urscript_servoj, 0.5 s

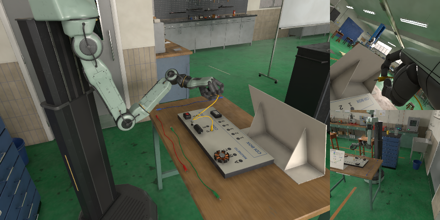R joints -51 9 119 -59 -71 44, 578 305 243, 67 -4 -74, 73 -7 67, 0, tips 17 51 128, 33 68 129, 8 54 76, -14 52 67. Torso joints 680. Base. Camera 758 -650 700, -40 78 -48, 90 43 -5
servoj([-0.8825, 0.1619, 2.0717, -1.0256, -1.2359, 0.7726])
rq_move(255)
set_thumb([0.017, 0.051, 0.128])
set_index([0.033, 0.068, 0.129])
set_middle([0.008, 0.054, 0.076])
set_ring([-0.014, 0.052, 0.067])
set_torso([0.680])
set_base([0.000, 0.000, 0.0000])

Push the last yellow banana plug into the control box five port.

servoj([-1.0107, 0.3138, 1.7685, -1.0446, -1.2805, 0.4192])
set_thumb([0.029, 0.068, 0.116])
set_index([0.027, 0.054, 0.121])
set_ring([-0.014, 0.051, 0.067])
